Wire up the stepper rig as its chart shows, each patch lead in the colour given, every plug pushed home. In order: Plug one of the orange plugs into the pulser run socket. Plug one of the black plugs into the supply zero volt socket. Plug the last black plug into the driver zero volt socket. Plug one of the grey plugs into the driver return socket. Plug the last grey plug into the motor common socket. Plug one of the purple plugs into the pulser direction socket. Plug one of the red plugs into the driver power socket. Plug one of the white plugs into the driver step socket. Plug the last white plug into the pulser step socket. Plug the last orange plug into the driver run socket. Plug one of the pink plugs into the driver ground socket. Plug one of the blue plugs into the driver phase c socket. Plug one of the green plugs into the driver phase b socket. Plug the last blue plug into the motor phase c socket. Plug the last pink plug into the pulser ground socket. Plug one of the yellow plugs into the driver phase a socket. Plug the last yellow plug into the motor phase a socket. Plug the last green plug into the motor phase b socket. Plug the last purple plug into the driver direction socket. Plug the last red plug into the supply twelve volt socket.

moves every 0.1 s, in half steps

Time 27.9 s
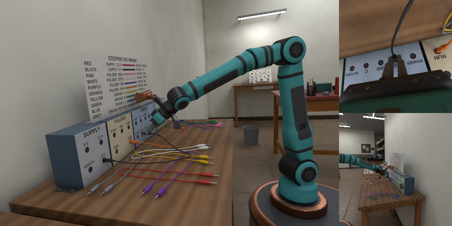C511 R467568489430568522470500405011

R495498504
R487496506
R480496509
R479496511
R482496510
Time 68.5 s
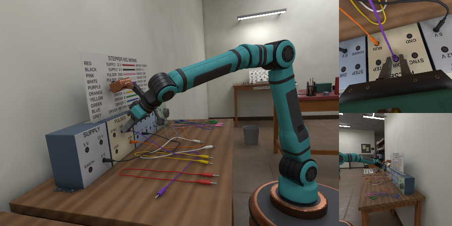C511 R452552448429567522471500404022

R504494500
R521484496499502502500
R538474490499500502500
R559466479500488500500
R567468470499472497500
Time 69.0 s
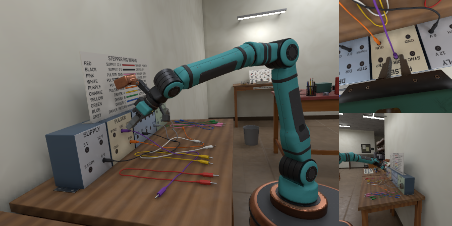C511 R459548445429567519474500403022

R563478461499454495500
R553490457500440493500
R543498458501432491500
R541498459501430491500
R540496461500430493500
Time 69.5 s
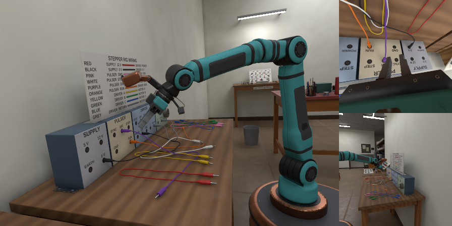C511 R470547436431572487520501402022

R541496462500430493500
R541498462500430493500
R543500463501430494500
R548500459502422492500
R556500457505412491500
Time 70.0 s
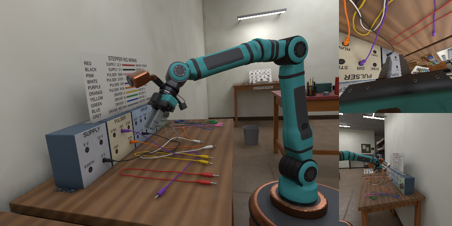C511 R479547428452576456569501427022

R563500454507402492500
R568500452509396493500
R573502453509392493500
R574502451510390494500
R575508449511390497500
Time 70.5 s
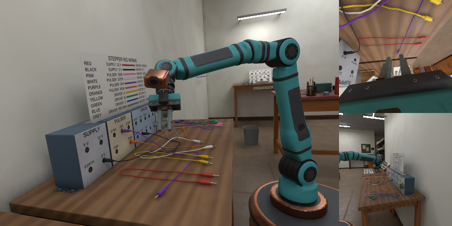C511 R494548417498581442600502499022

R577516448511392497500
R580526443512392500500
R583540435511392502500
R581548430510394503500
R577554430510400503500
